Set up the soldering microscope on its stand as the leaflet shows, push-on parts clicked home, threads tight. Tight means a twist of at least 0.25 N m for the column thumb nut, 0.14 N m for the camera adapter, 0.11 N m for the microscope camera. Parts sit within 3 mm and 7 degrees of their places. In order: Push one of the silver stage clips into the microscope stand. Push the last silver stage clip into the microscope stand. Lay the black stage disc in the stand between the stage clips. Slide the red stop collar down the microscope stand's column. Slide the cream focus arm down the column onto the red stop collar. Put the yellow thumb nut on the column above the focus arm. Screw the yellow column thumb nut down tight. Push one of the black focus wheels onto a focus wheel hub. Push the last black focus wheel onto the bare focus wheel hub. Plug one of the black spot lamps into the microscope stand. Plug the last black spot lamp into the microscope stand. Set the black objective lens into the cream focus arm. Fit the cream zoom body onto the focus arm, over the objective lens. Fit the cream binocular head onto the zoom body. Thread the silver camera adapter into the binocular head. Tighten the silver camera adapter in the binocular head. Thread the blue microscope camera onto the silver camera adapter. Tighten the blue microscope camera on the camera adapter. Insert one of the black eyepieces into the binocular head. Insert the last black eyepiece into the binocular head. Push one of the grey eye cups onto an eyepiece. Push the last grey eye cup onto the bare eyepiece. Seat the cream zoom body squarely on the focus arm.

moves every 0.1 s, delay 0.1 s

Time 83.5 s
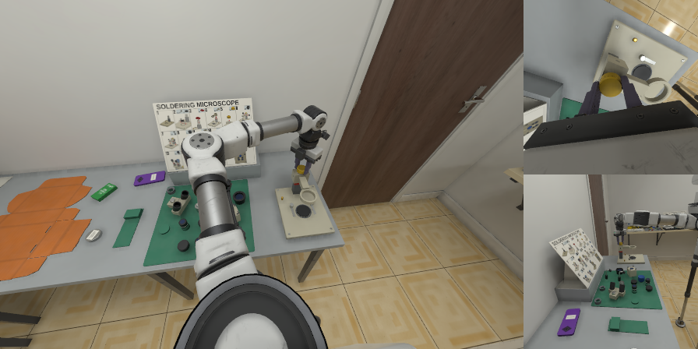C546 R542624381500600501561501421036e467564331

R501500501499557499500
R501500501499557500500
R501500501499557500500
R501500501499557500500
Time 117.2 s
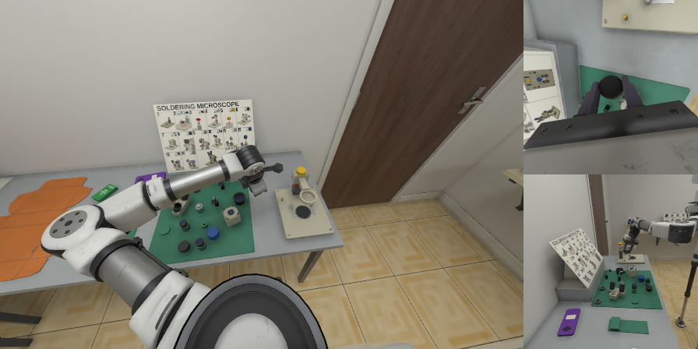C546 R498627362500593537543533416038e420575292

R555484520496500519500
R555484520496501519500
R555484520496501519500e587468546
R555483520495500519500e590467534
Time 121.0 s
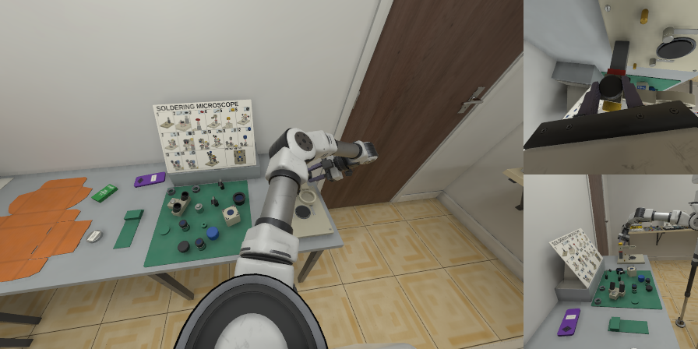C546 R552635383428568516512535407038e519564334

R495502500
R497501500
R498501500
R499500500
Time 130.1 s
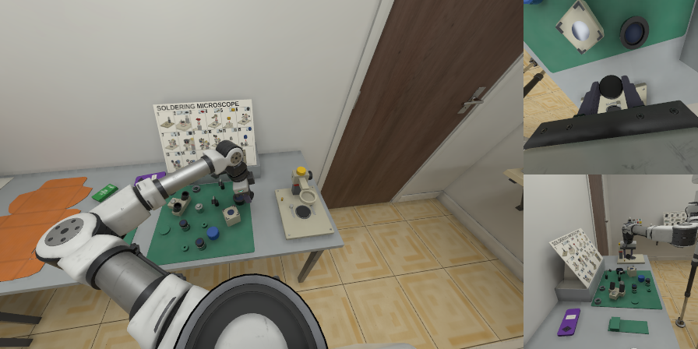C546 R491636358524597506489496599038e416579285

R556494537502499474500
R554494535502499475500
R550495532502499476500
R539501525501499481500
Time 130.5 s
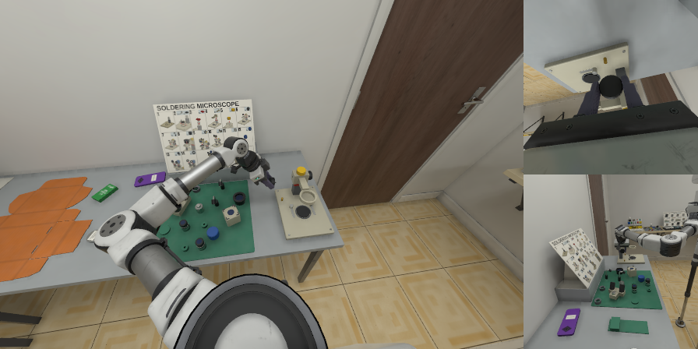C546 R513633373557582508487499599038e424593295

R529507517501500486500
R524508510501500492500
R521505505e511510508
R514502502
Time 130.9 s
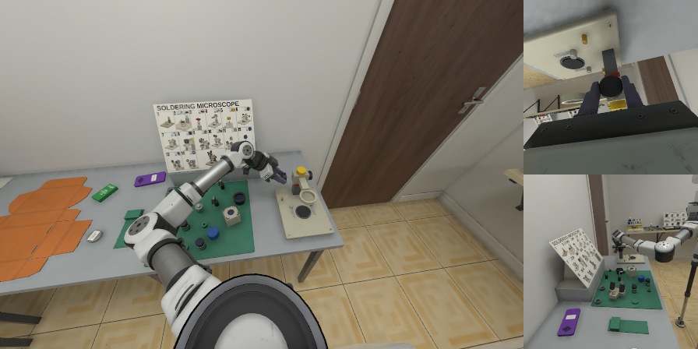C546 R525635379570571509487500599038e431603300

hold
hold
hold
R502501500
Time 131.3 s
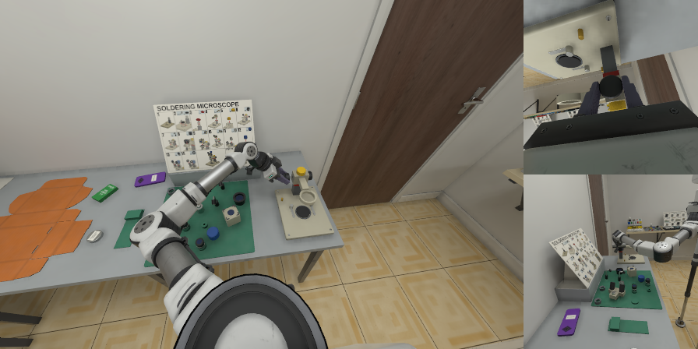C546 R528635380570571510487499599038e432605302

R505502501
R507502501
R507501501
R507500501
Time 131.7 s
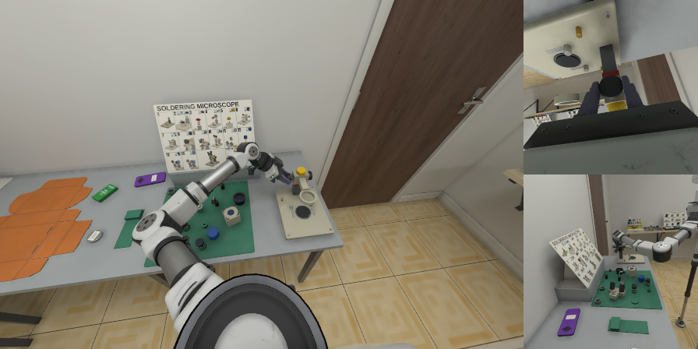C546 R530636380570571510487500599038e433605303

R508500501
hold
hold
hold
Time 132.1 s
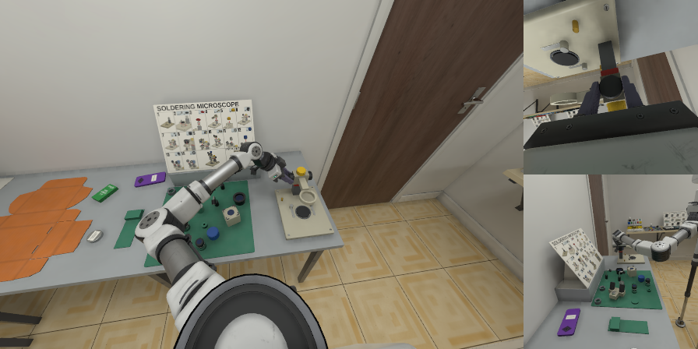C546 R532636380570571510487500599038e434605304

R502501500
R504502500
R505502501
R507503501
R508503501
R509504501
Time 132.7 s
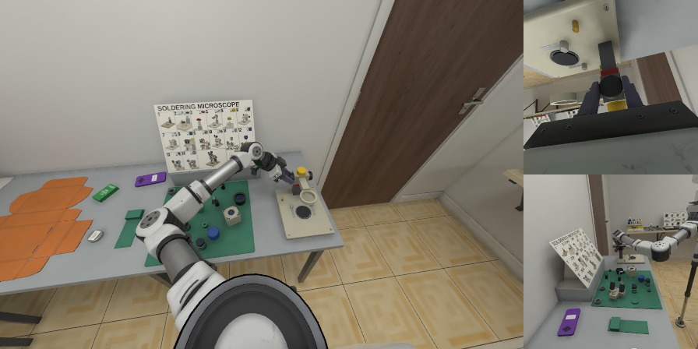C546 R533636380570571510487500599038e435605305

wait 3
R507503501
R504502501
R502501501
R501501500
R500500500
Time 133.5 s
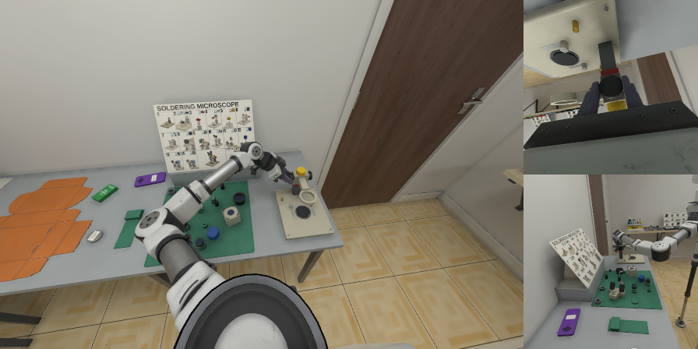C546 R532636380570571510487500599038e434604304

R500500500
hold
R499500500
hold
R499500500
hold
hold
R499500500
R500500500500500500512
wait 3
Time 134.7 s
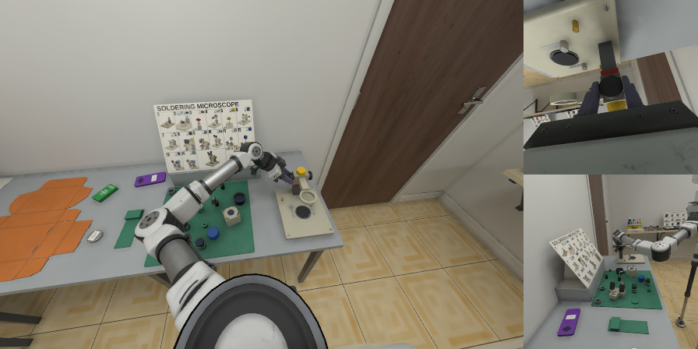C546 R532636380570571510487500599039e434604304

hold
hold
R492493499
R484485498501501500486
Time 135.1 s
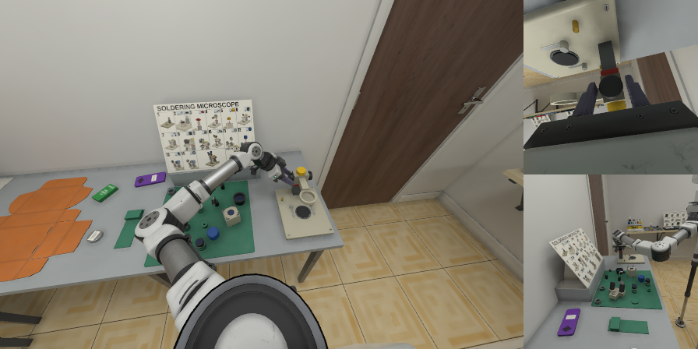C546 R532636380570571510487500599050e434604304

R477481498506506502500
R475484499511512504500
R476491501517517507500
R479497502521521508500
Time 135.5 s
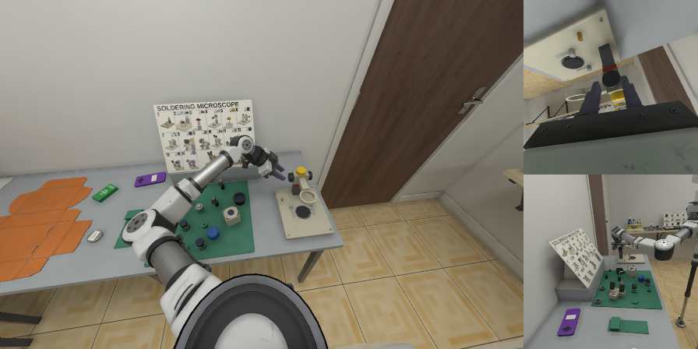C546 R522629380568572510498488599036e430601301

R481502502522523509500
R482504503522524509500
R482504503522525510500
R482503503522525510500
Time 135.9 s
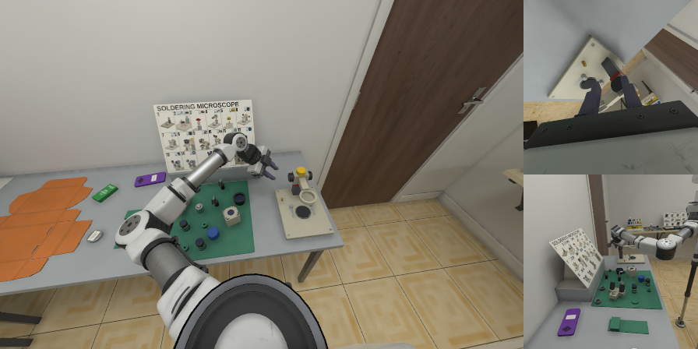C546 R514629381562577512534460585036e428600299

R482503503521525510500
R483503503520526510500
R483503503520527510500e498500498
R483503503519527511500
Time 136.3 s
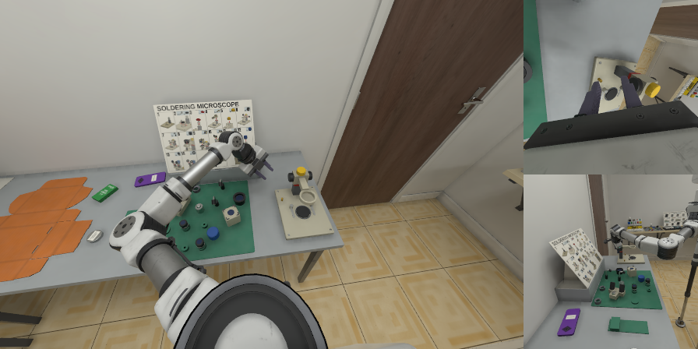C546 R507631382555582515567446551036e427598298

R482504503518527511500
R482503503518527511500
R482503503517527511500
R482503503517528511500
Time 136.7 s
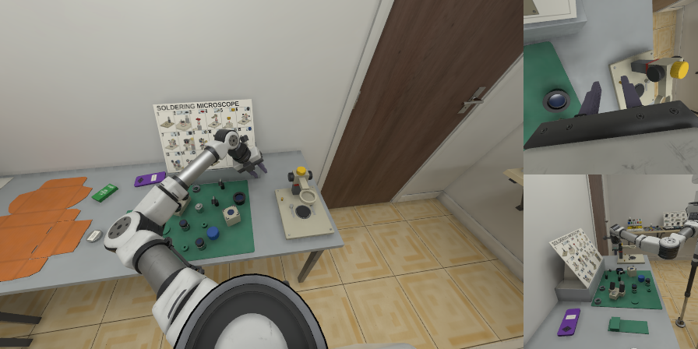C546 R499632383548586517587451505036e426597297

R482503504516529511500
R482503504515529512500
R482503503515529512500
R482503502514529512500
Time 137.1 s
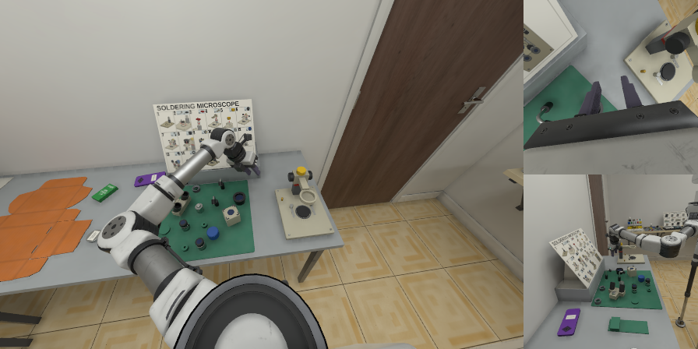C546 R492633385540590519586470459036e424594296

R482503503513529512500
R483503503513529512500
R483503503512530512500
R482502503511530513500
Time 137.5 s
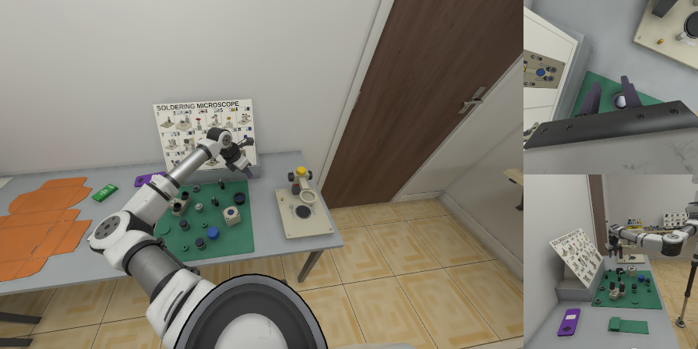C546 R484634386533592521563495423036e423592294

R482502504510530513500
R482503504510530513500
R482503503510531513500
R483502503509531513500
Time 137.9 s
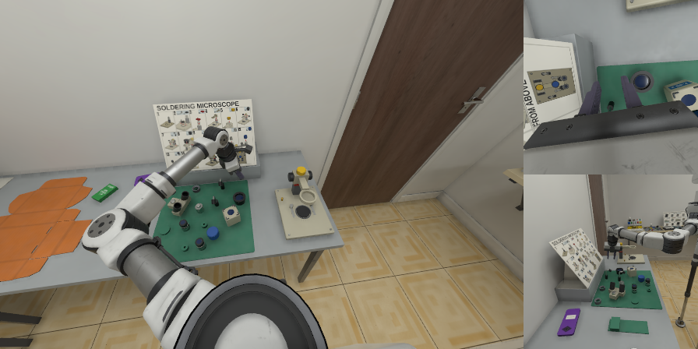C546 R476635387524594522523517404036e422589293

R482502503508531513500
R482502503507530514500
R482502503506530514500
R483502503505531514500
